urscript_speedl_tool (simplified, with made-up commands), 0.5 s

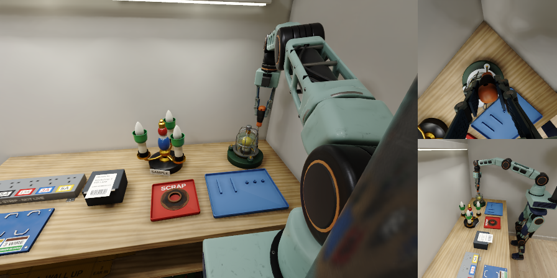R 250 345 838, 0 100 2, 92 1 -39, 31. Base. Camera 580, 1 51 86, 100 -2 0

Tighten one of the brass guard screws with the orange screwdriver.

speedl(in_tool([-0.005, -0.001, 0.000, 0.00, 0.00, 2.23]), a=5)
rq_move(254)
set_base([0.000, 0.000, 0.000])
